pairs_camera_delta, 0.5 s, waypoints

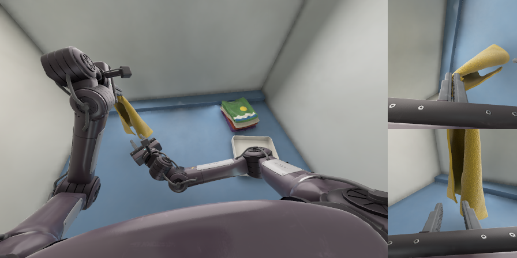R -256 49 585, -67 -44 60, 73 -55 41, 34. L -280 -137 480, -10 -4 99, 15 99 5, 3. Base. Camera 689, 0 -59 -80

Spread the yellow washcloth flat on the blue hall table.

R: position x=-12 y=-18 z=-6 | L: position x=+0 y=+0 z=+0 rotation rx=+0.0 ry=-0.1 rz=+0.0 grip=+1 | base forward=+0 left=+0 turn_left=+0.0
